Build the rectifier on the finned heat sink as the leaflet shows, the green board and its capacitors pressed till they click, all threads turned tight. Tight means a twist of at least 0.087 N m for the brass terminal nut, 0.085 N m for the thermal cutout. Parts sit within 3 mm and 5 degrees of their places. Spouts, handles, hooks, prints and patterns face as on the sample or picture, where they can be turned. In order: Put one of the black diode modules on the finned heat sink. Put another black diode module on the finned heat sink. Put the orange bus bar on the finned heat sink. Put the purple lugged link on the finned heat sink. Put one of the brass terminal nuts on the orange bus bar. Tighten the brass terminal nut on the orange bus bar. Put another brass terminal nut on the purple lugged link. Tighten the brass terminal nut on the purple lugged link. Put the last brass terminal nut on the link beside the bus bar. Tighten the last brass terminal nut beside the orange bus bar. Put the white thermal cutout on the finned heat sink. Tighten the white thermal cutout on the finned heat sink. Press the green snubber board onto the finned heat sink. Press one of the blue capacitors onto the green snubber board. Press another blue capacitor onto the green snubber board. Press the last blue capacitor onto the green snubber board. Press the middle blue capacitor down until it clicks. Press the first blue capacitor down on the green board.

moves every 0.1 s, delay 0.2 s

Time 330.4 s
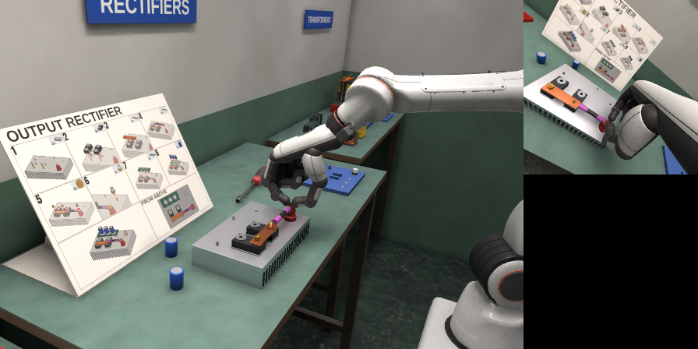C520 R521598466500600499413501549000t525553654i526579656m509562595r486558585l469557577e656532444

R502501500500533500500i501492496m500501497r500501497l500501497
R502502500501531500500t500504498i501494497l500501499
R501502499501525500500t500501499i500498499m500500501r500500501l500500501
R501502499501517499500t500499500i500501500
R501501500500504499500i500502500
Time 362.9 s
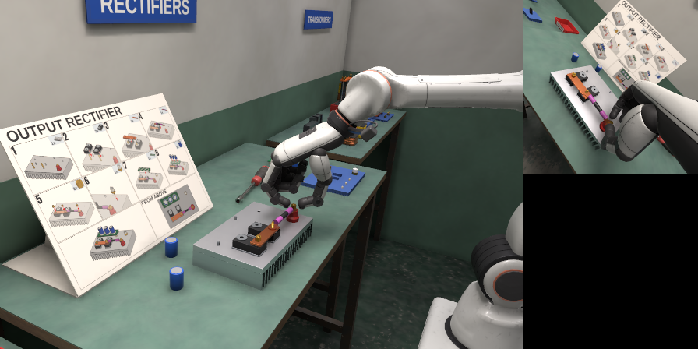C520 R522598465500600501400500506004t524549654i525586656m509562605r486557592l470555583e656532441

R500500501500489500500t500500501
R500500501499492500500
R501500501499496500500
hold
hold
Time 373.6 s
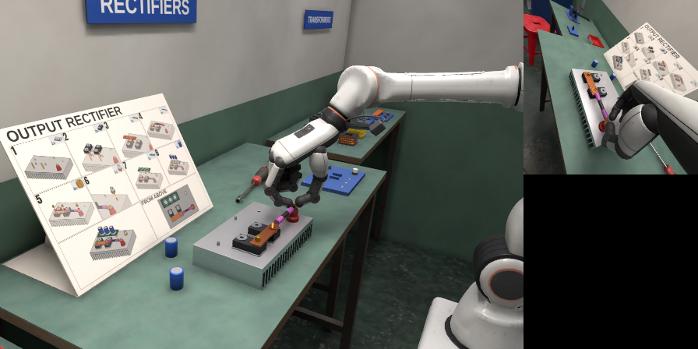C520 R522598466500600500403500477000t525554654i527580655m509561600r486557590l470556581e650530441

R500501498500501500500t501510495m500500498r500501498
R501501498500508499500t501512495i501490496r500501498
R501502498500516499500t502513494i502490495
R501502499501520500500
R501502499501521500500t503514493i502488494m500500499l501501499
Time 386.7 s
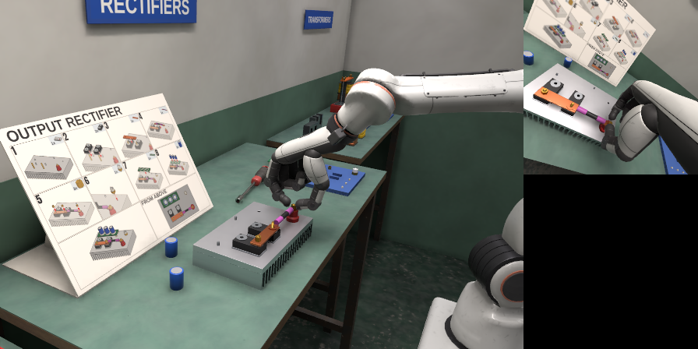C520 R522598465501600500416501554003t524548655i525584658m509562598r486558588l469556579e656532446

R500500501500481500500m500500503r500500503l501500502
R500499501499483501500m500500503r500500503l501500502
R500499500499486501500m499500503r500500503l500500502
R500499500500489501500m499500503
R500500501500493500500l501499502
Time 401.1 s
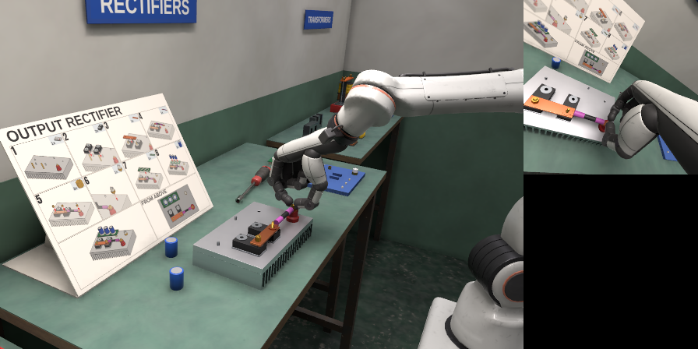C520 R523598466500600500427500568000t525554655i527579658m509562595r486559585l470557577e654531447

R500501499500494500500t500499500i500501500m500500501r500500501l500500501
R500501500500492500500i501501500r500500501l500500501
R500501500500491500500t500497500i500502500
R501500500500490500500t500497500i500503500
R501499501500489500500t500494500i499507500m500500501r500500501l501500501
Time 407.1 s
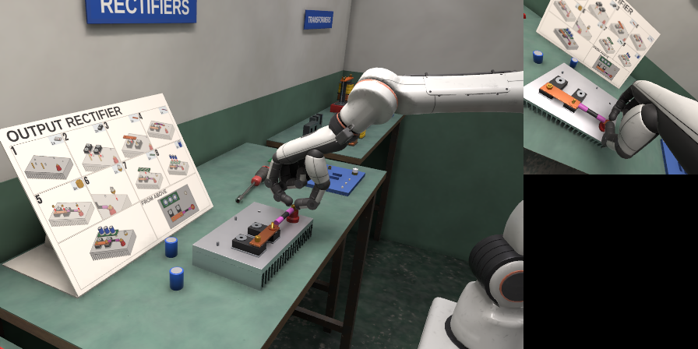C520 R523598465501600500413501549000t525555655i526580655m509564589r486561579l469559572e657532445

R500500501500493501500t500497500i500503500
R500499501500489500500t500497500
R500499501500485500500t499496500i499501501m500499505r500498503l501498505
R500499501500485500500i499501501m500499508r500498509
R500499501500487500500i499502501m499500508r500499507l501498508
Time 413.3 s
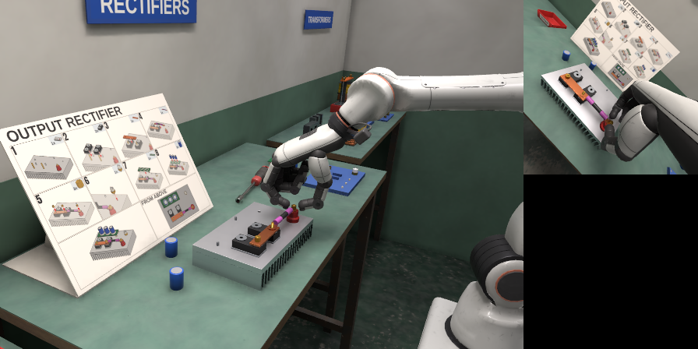C520 R523599465501600501402501519004t524548655i525586657m509561604r486557590l469557582e657532442

hold
hold
R500500500499500500500
hold
hold
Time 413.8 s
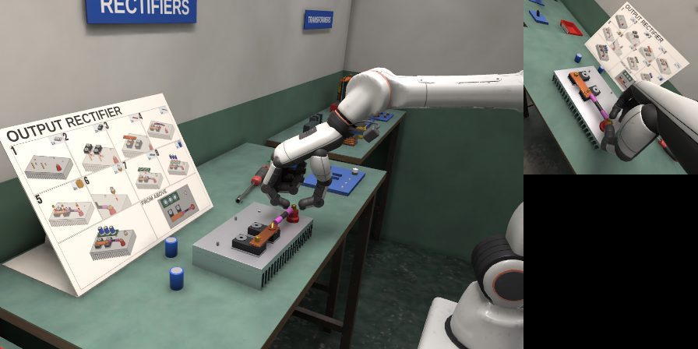C520 R522598465500600501400500506004t524548655i525586657m509562605r486557594l470555585e656532441

R501499501
hold
hold
R500499500500495500500
R499499500500491500500t500503500i500497500
R499499501500493500500t500505500i500495500
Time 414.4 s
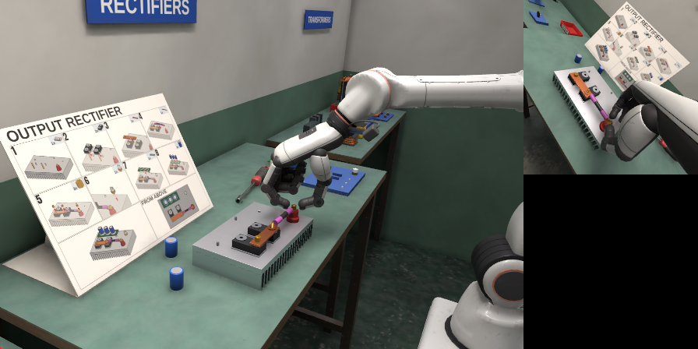C520 R522598465500600500400500505004t524548655i525586657m509562605r486557594l470555585e656532441

Ri500494500
Rt500504500i501494500
Rt500499500i501494500
Ri501494499
Rt501503498i501495497
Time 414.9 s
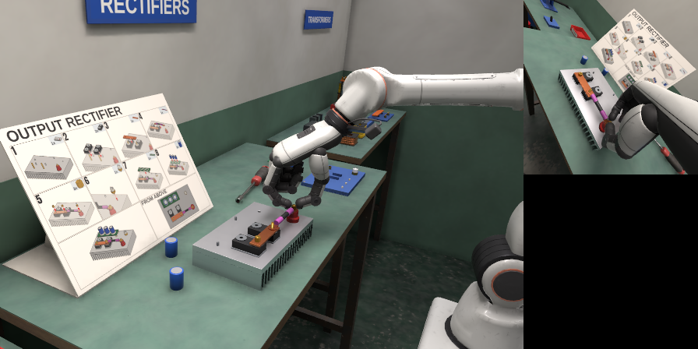C520 R522598465500600500400500496000t524553655i526580658m509562605r486557594l470555585e654531441

Rt501505498m500500498r500500498l500500498
R501500500500501500500i501496497m500500497r500500497
R501500499500509500500m500500497r500501497l500501497
R501500499500516500500t501505498i501495498m500500497r500501497
R501500500500519500500t501506497i501494497l501501498
R501500500500520500500m500500498r500500498
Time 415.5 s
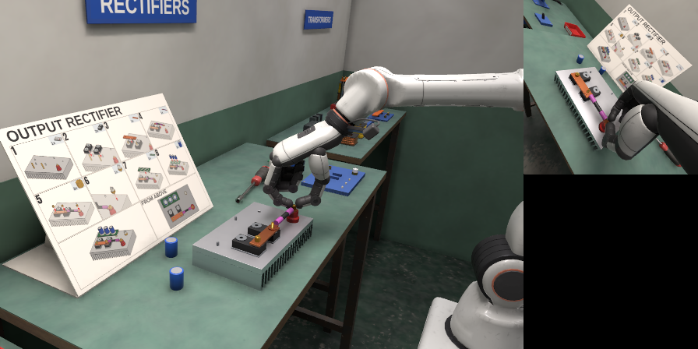C520 R522598465500600500400500505000t524553654i527578657m509562602r486558591l469556582e655531441

R501500500501521500500
R501500500501521500500t502507497i501492496m500500498l500500499
R500500500500520500500
R500501500500520500500t501509496i501491495r499501498l500500499
R500501500501520500500
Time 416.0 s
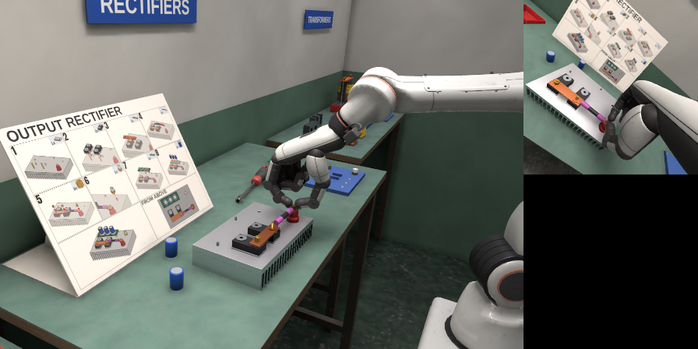C520 R522598465500600500409500542000t524553654i526578657m509562599r486558588l470557580e658532444

R500500500501520500500
R500500500500520500500t502511495i502489494m500500498r500500499l501500499
R500500500500519500500
R500500500500512499500
Rt503512494i503488493r500501499l500501499
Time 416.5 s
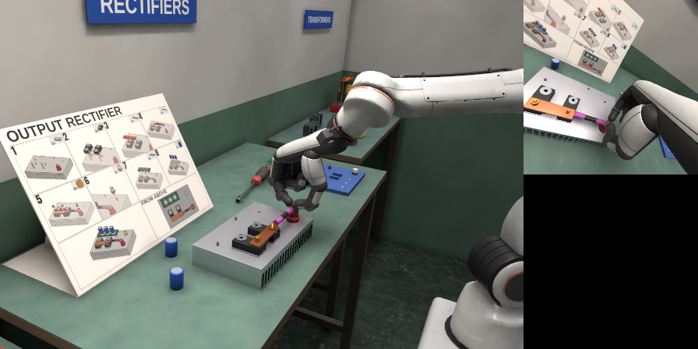C520 R522598465499600499431500572000t523553655i526578657m509562597r486558587l470557579e654531447

hold
Rt503514493i502487492m500501499r500501499l500500499
Ri501486492r500500499
hold
Rt502512495i502489494m500500499r500500499l501500499
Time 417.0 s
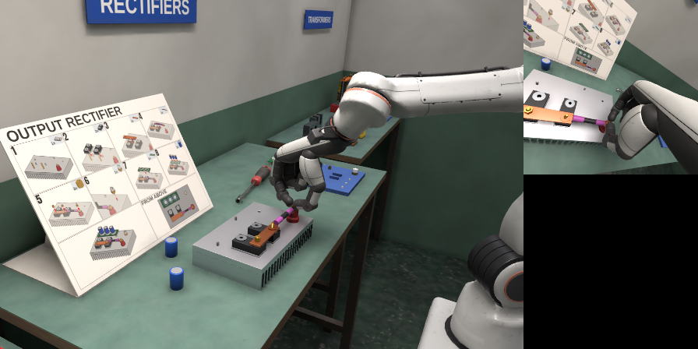C520 R522598465500600500436500577000t524553655i526578657m509562596r486559585l469557578e651531448

R500501500500497500500t501504498i501496498m500499500l500501500
R500501500500494500500t500499500i500501500r500500501l500500501
R500501500500492500500t500498500m500500501r500500501l500500501
R500500500500490500500t500497500i500503500
R501500500500487500500t500497500i499503500
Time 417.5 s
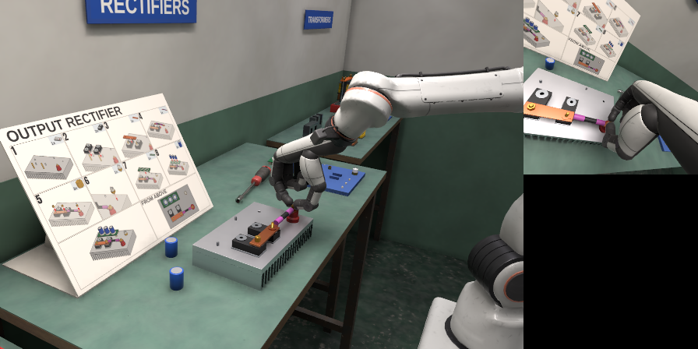C520 R522598465500600500431501573000t523553654i526578657m509562596r486559585l469557578e652531448

R501499501500483500500t500495500i499507500m500500501r500500501l500500501
R501499501500480500500t500498500m500500503r500500503l500500502
R501499501500478501500t501499500m499501505
R500499501500478501500i500500499m499501505r500500503l501500502
R500499501500480501500m500500503r500500503l501500502
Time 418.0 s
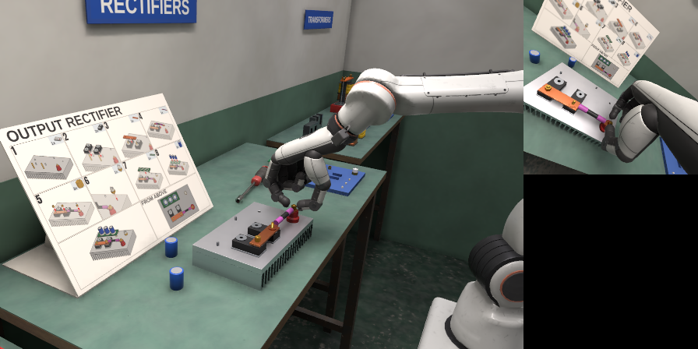C520 R522598465501600500413501549005t523548655i525586657m509562598r486559588l469557579e656532446

R500499501499482501500m500500503l500500502
R501499501499485501500m500500503r500500503l500500502
R500499501500489501500r500499502
R500499501500493500500m500499502l501499501
Rr500499501l501499501
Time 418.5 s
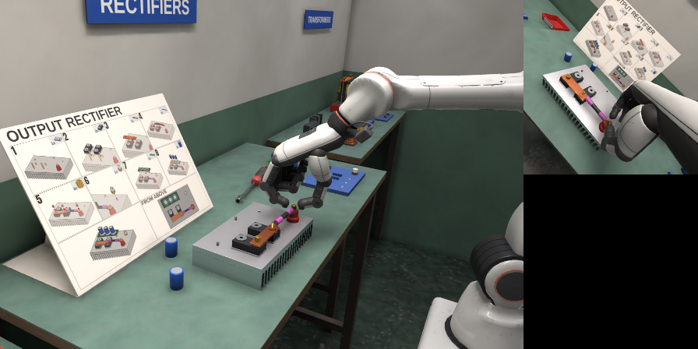C520 R522598465500600500401500517005t524548655i525586656m509562604r486559592l469557582e657532442

R501500500499499500500m500500501r500499501
R501500500l501499501
hold
hold
R501500499500497500500l500500501
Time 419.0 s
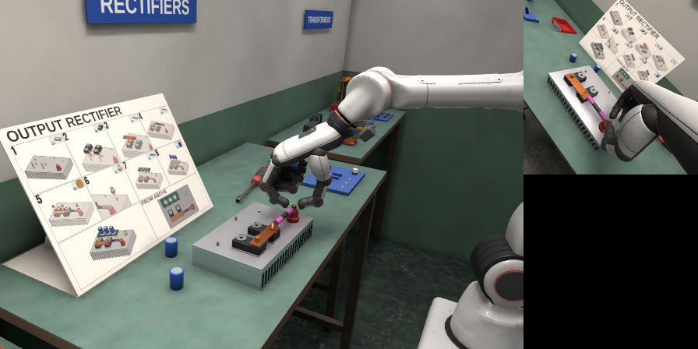C520 R522598465500600500401500512005t524548655i525586656m509562605r486557594l470556584e656532442

R502501499500493500500
R502501499500489500500
R501501500500485500500
R500500500500483500500
R500499501499483500500
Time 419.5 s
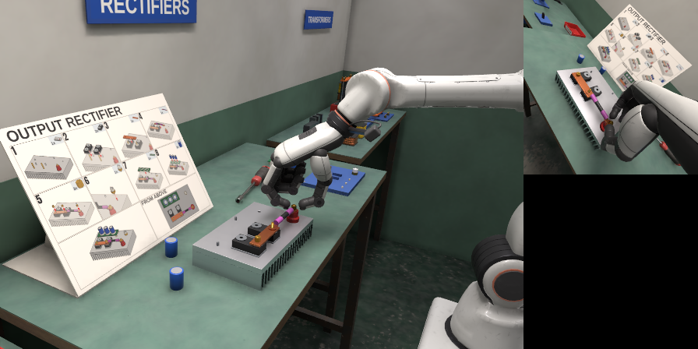C520 R523598465500600500400500500005t524548655i525586656m509562605r486557594l470556585e656532441

R501499500499486500500
R501500500500490499500t500503500i500499500
R501500500500495500500t500505500i500499500
R501500500499498500500i500499500
Rt500503500
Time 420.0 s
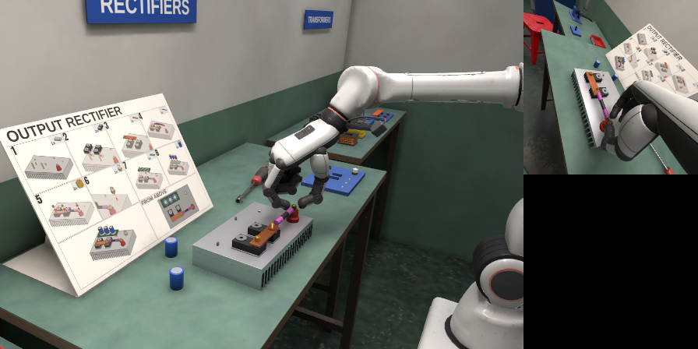C520 R522598465500600501403500475004t524549655i525587657m509562605r486557594l470556585e650531441

Rt500502500
Rt500503500
hold
Rt500500499i500497498
Rt501507495i502489494m500500497r500501497l500500497
Rt503516491i504481490m500499495r500500496l501500496
Rt503523487i505475486r500500496l501501496
Rt503523487m500500495r500500496l501501496
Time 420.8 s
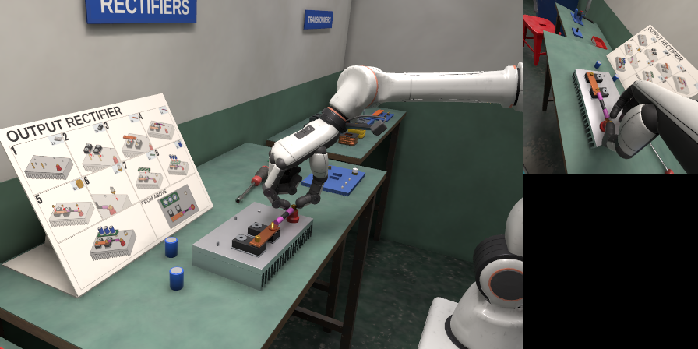C520 R522598465500600500403500474000t524554654i525587657m509562605r486557593l470556584e649530441

Rt503523486m500500495r500500496l501501496
Ri503480489r500500496
R500501498501501500500t502524486m500500496r499501496l500501497
R500501498500508500500m500500496r499501496l500501497
R501501499500516500500
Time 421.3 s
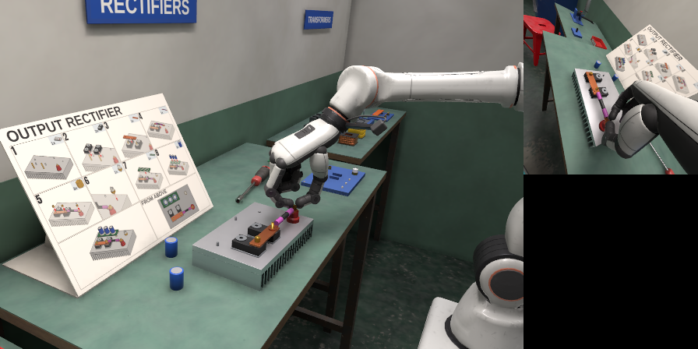C520 R522598465500600500403500474000t526555654i527581654m509561597r486557586l470557578e649530441

R501501499500519500500m500501496r500501497l500501497
R501501500501520500500
R500501500501521500500
R500501500501521500500m500502498r499502499l500501499
R500501500500521500500
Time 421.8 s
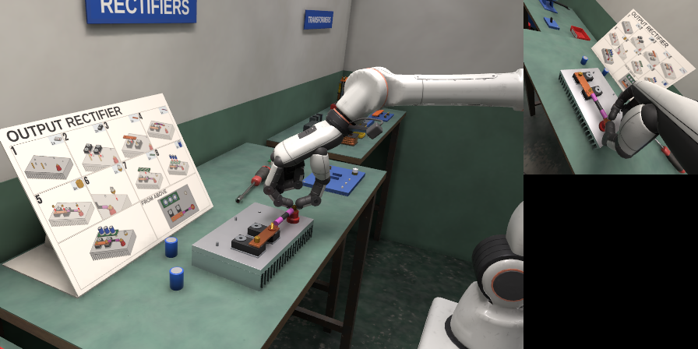C520 R523598465500600499400500500000t525555655i527581655m509562591r486558581l469559573e655532441

R500501500500520500500
R500501501501520500500t503523485r500502499
R500501501501520500500
R500501501501521500500
R500501501500519500500
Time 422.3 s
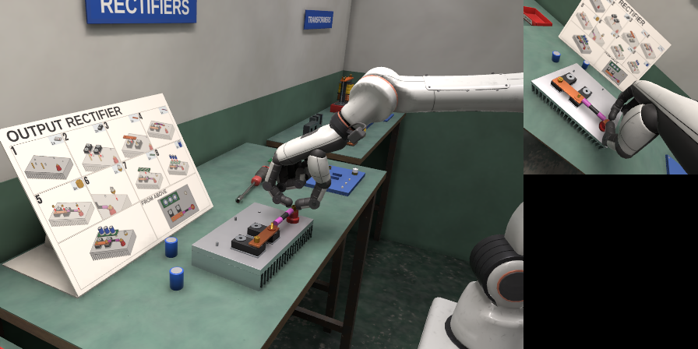C520 R523598465500600499407501538000t525555655i527581655m509564589r485560580l469560572e658532444

R500501501500512500500
hold
hold
R500501501500498500500t505518489i502484491
R500501501500495500500t501506497i500494498
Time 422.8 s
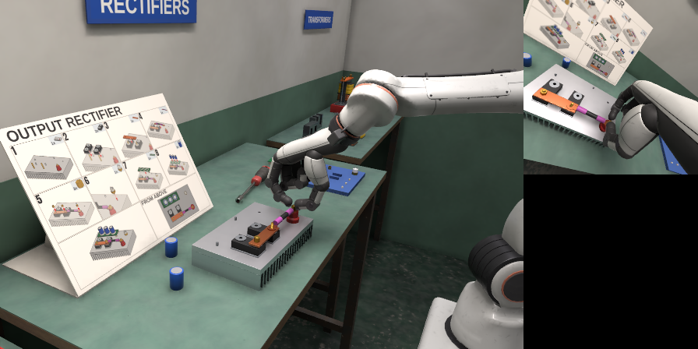C520 R523598464500600500420500560000t523555655i528581655m509564589r486561579l469560572e656532447

R500501501500493500500t499499500i499500500
R500501500500491500500t499498500i499502500
R500501501500490500500t499497500i500503500
R501500502500489500500t500497500i500503500
R500499501500485501500t500497500i500502500
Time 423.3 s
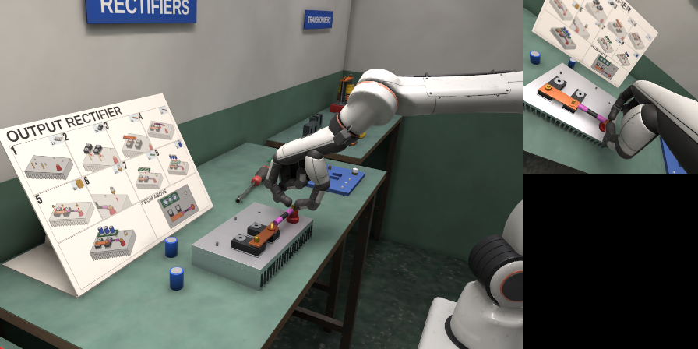C520 R523598465501600500414501551000t523554655i527581655m509564589r486561579l469560572e657532446

R500499500500481501500t500496500i499501501m500498505r500499502l500499502
R501499501500482500500t501497500m500499508r500497508l501497507
R500499501500485500500i498501501m500499508r500498506l501498505
R500499501499489501500t501499500m500500509r500498509l501498508
R500499501499493501500m500499508r500498507l501499506
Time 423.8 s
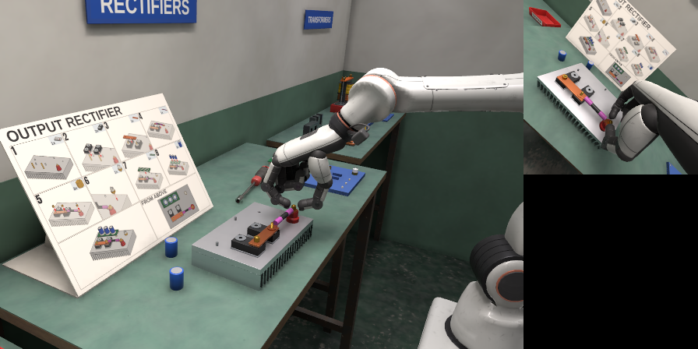C520 R523599465501600500403501524003t523549655i527584656m509563593r486560583l469558575e658532443

R501499501500496500500m500500503r500498505l501499505
R500499500500499500500m500500503r500500503
R500500500
Rr500500501l500500501
Rm499500501
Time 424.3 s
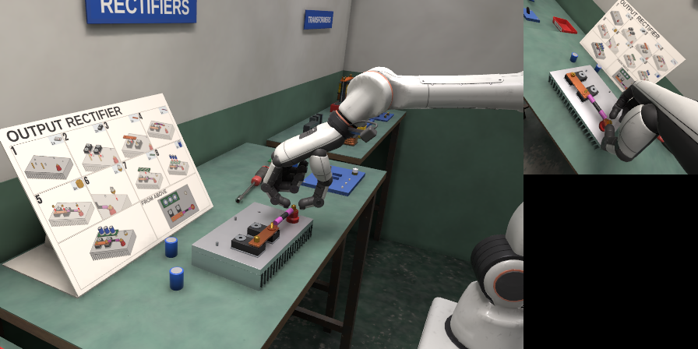C520 R522598465500600500401500512004t524548655i525585656m509562603r486557593l470556584e657532442

hold
Rm500500501
Rm500500501
hold
R501499500500502500500
R500499499500504500500t500503500i500498500
R500499499500503500500t500505500i500495500
hold
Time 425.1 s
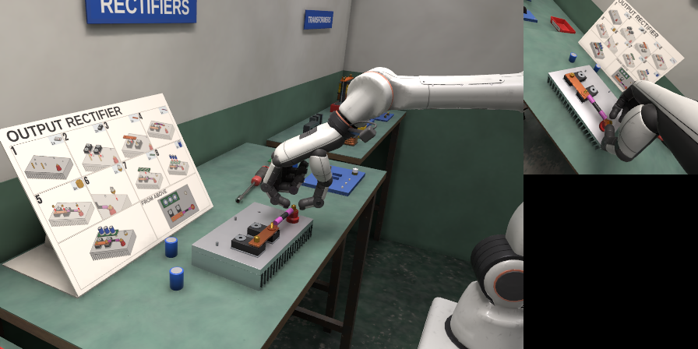C520 R522598465500600500401500514004t524548655i525585656m509562605r486557594l469556585e657532442

Rt500504500i500495500
Rt500503500i500495500
Rt500503500i500495500
Rt500499500i500499500
Rt502508495i502491494m500500498r500500498l501500498
Rt503517490i504483489m500500495r500500496l501501496
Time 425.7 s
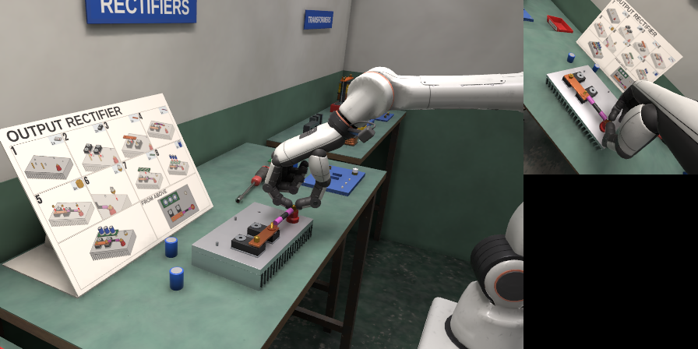C520 R522598464500600500401500516000t524554655i526579658m509561605r486557594l469556585e657532442

Rr500500496
R501500500500502500500t502518491i503483490m500500495r500500496l501501496
R501500500500510500500m500500496r500500496l501501497
R501500499500518500500t501515492i500485492m500500496r500501496l501501497
R501502496500521500500t502518490i496485491m500500496r500501496l500501497
R501501497500521500500t504520488i497483489m500500496r500501496l500501497
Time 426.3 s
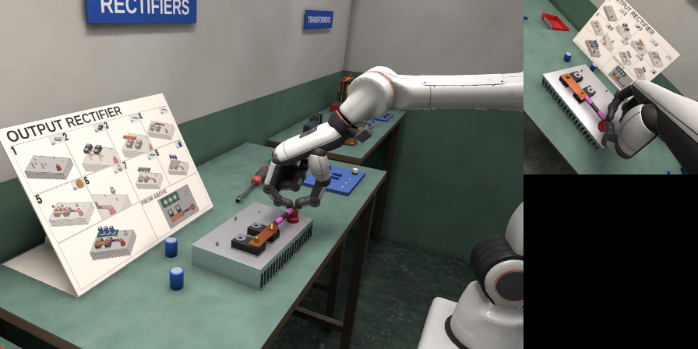C520 R522598466500600500403500522000t525554655i534577656m509562598r486557588l470557579e657532442

R501501500500522500500t507520488i504480487m500500496r499501496l500501497
R501501500500522500500m500501497l500501497
R501501499500522500500t507521487i504479486m500501498r499502498
R501501499500521499500t507522487m500502498
R500501499500514499500i504478486m500501499r500502499
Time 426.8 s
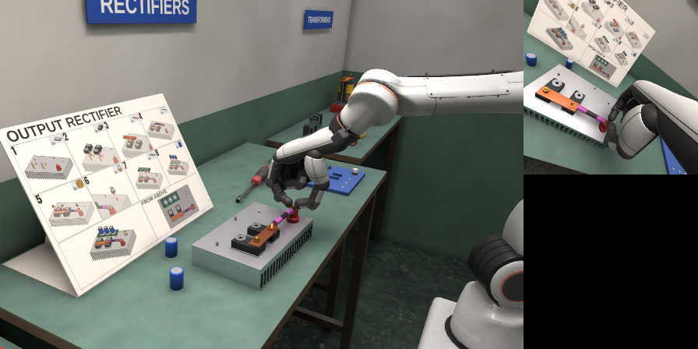C520 R522598465499600499419500559000t522554655i526579657m509562592r486558582l469559574e657532446

Rt508523486i505477485
hold
Rt509524485i505476484m500500499r500501499
hold
hold
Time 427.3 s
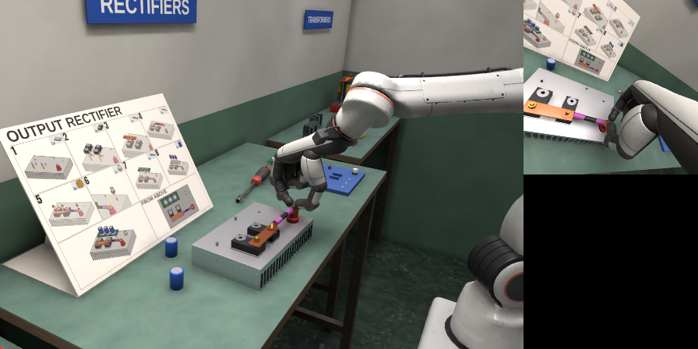C520 R523598465500600500432500574000t521554655i526579658m509564590r486561580l469559573e653531448

R500501500500497500500t505513493i503487493
R500501500500494500500t499500500i499500500m500500501
R500501499500493500500t499499500i499501500
R499501499500491500500t499498500i499502500
R500500500500488500500t500497500i500503500
R501499501500485500500t500496500i499503500
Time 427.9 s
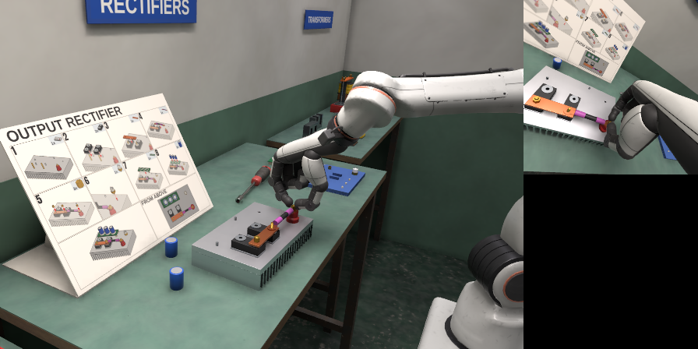C520 R522598464500600500426500567000t521554655i526580658m509564590r486561580l469559573e654531447

R501499501500482500500t501495500i499505500m500499505r500497504l500499502
R501499501500480500500t503496500i500504499m500499508r500496505l501496505
R501499501500479500500t503498500i500502499m500500509r500496506l501497507
R500499501499481501500r500499508l500499504
R500499501499483501500m500500503l500500502
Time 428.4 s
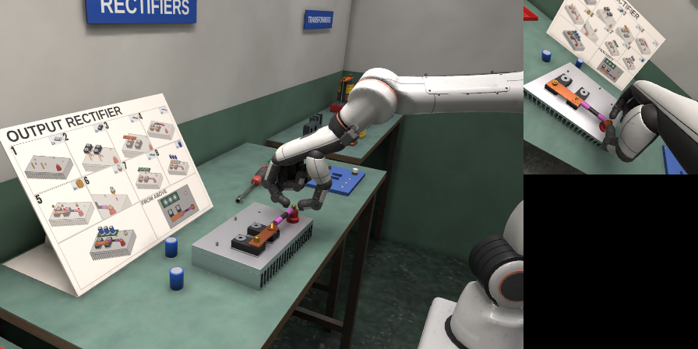C520 R523598464501600501408501540005t523548655i525586657m509562597r486557584l469556577e657532445

R500499501499486501500m500500503r500501505l501500502
R501499500500489501500m500500503r500500503l501500502
R501500500500493500500m500500503r500500502l501500502
Rm500500502l500500503
R500499501499499500500m500499502
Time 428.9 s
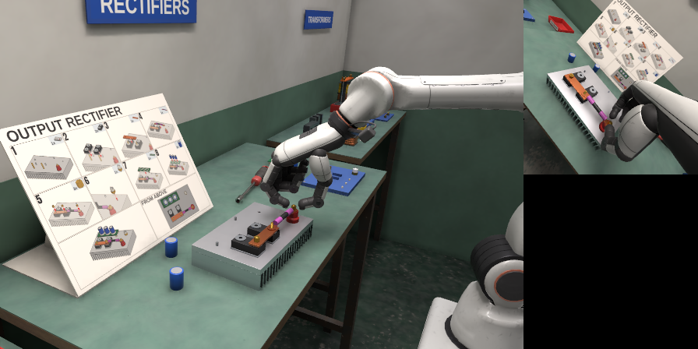C520 R522598465500600501401500514005t524548655i525586657m509563603r486557593l470556581e657532442

Rl500500502
hold
hold
R500500500500503500500
R500500500500506500500
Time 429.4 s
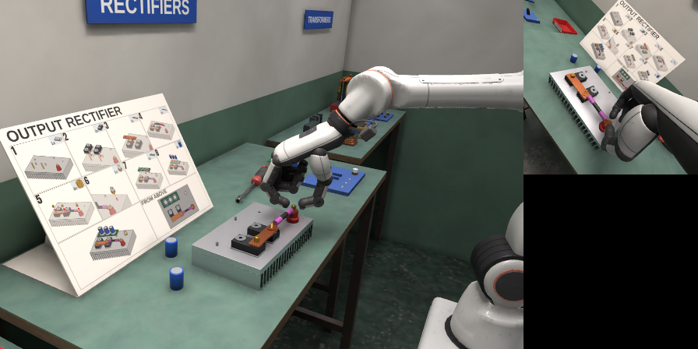C520 R522598465500600500401500512005t524548655i525586657m509562605r486557593l470556584e656532442

R501500500500510500500
R501500500500513500500
R501500500500515500500
R500499500500515500500
R500499500501512500500
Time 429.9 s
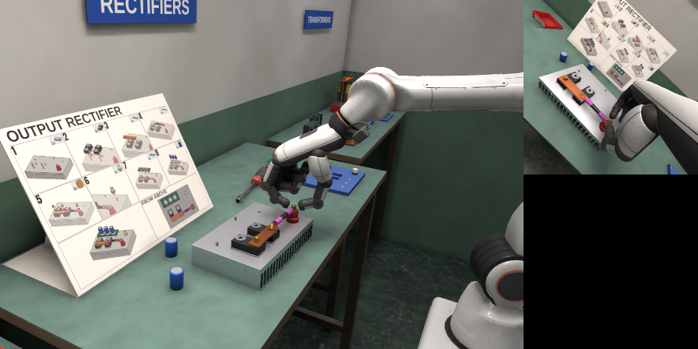C520 R522598464500600499404501528005t524548655i525586657m509562605r486557593l470556584e658532443

R500499500501508500500t500503500i500497500
R500500500500504500500t500505500i500495500
Ri500495500
Rt501504500i501494500
Rt501503500i501494500
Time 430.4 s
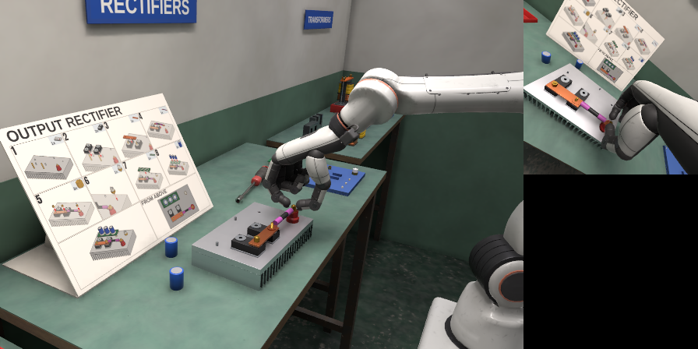C520 R522598464500600499410500544000t524551655i525583657m509561605r486557593l470556584e658532445

Rt500503500i501494500
Rt501503498i501496497
Rm500500498r500500498l501500499
R501500501500502500500t501506497i501493496m500500497r500501497l501500497
R501499501500509500500m500500496r500501497
R501499500500517500500t500507497i501492497m500500497r500501497l500501497
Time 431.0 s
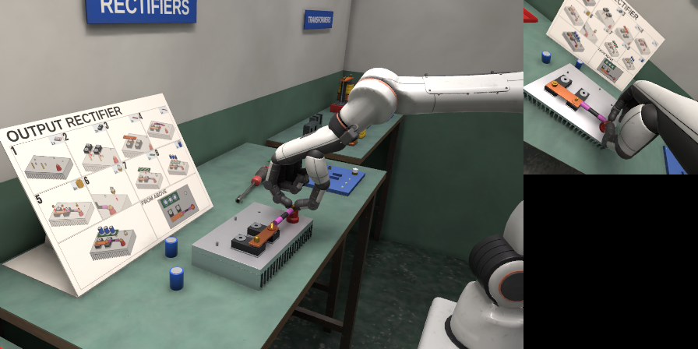C520 R522598464500600500410500544000t525553655i526579657m509562605r486557593l470556584e657532445

R501500500500520500500i501492496m500500497
R501500500500521500500
R502500501500521500500t503509496i502490495r499500498l500500499
R501500500500521500500
R501500500500521499500t502510495i502489494m500500499l500500499
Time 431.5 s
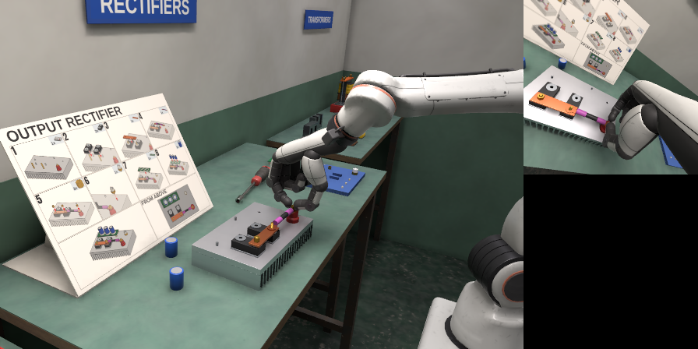C520 R522598464500600500426500567000t523553655i526579658m509562599r486558589l470557580e654531447

R500500500500520499500
R500501500500512499500t503511494i502488493m500501498r500501499l501500499
hold
Rt504513494i502487493r500501499l501500499
hold
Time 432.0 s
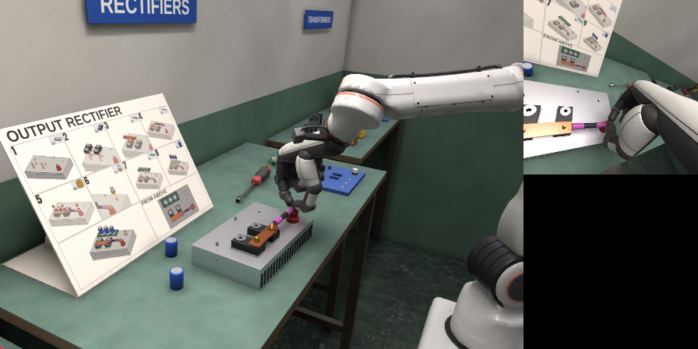C520 R522598465499600500453500588000t522553655i526578658m509562598r486558587l469557579e646530448

Rt505514493i503486492m500500499r500501498l500500499
hold
R501500500500499500500t504511495i502489494r500500499
R500501499500497500500t500504498i499496498r500500501
R500501499500494500500t499499500i499501500m500500501l500500501
R500500500500492500500t500498500i500501500r500500501
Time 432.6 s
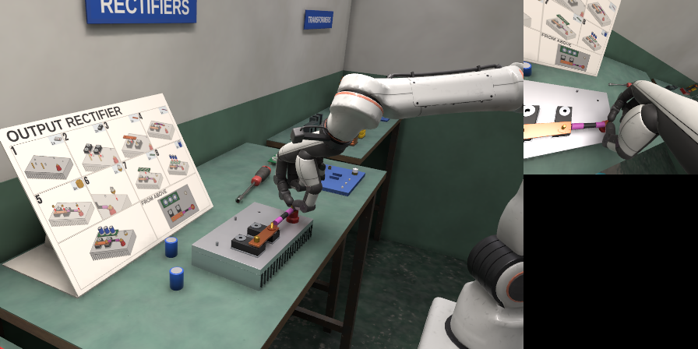C520 R523598465500600500453500588000t523553655i527578658m509563596r486559585l469557577e646530448

R500500500500490500500t500497500i500502500
R501500500500484500500t500497500i499503500l501500500
R501499501500478500500t500495500i499507500m500500501r500499501l501500501
R501498502500475500500t501497500m500500503r500500503l501500502
R501499501500473501500i500503499r500498504l501498504
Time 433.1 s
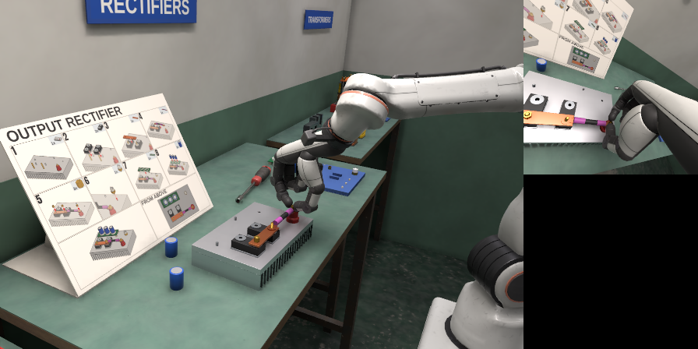C520 R522599464501600500438500578000t522550655i526581658m509563597r486559586l469557578e650530448

R501499501500475501500t502500500m499500503r500498504
R501498501499477501500m499500503r500500503l500500502
R500499501499479501500m500500503r500500503l500500502
R500499501500481501500m500500503
R500499501500484501500m500500503
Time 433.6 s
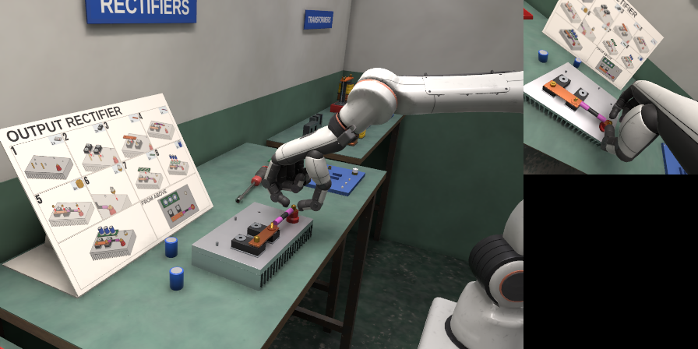C520 R522598464501600500409501542005t524548655i525586657m509562601r486557591l470555582e657532445

R500499501499487501500l501500501
R501499501499490500500
R501499500500493500500m500500501
hold
R500500500499499500500
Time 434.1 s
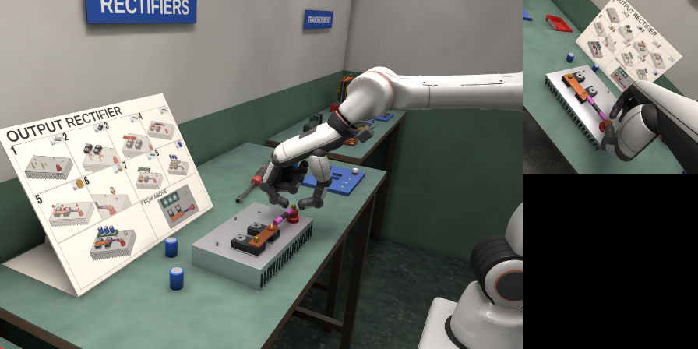C520 R522598465501600500401501515005t524548655i525586657m509562605r486557594l470555585e657532442

hold
hold
hold
R501500501500503501500
R501501501500506501500
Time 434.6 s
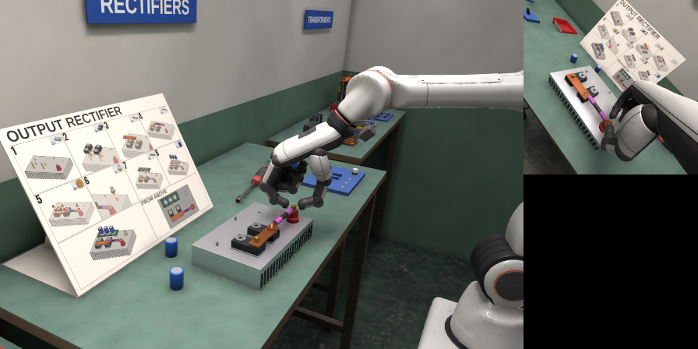C520 R522598465501600500401501512005t524548655i525586657m509562605r486557594l470555585e656532442

R501501500500510500500
R500500500500513500500
R500499500500517500500
R501499500500519500500
R501499500501518500500
